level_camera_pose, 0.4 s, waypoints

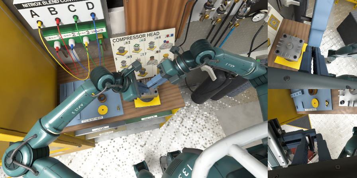R 73 500 254, -68 71 -19, 69 70 18, 19. L 49 522 244, 68 71 17, 24 0 -97, 6. Base. Camera 807, 0 91 42, 100 0 0
R518625313432571481569570518019 L512631311568571517524500403006 B500500500

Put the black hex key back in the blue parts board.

R520624314432571481569570518020 L511632311568571517524500403000
